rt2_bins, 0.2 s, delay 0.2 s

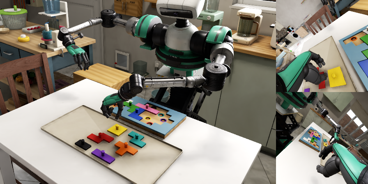R 384 -427 163, 5 27 -96, 18 95 27, 26, tips 15 26 124, 23 67 125, 7 67 125, -9 40 66, -21 39 59. L 586 -67 88, 0 -5 -100, -17 98 -5, 25, tips 15 -27 125, 24 -67 125, 6 -67 126, -10 -40 66, -21 -39 59. Base. Camera 1394 571 737, -75 -47 -46, -55 84 3

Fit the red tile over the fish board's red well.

0 128 128 128 128 128 128 185 128 128 128 128 128 128 128 128 128 128 128 128 128 128 128 148 126 119 127 129 154 187 128 128 128 128 128 128 128 128 128 128 128 128 128 128 128 128 128 128
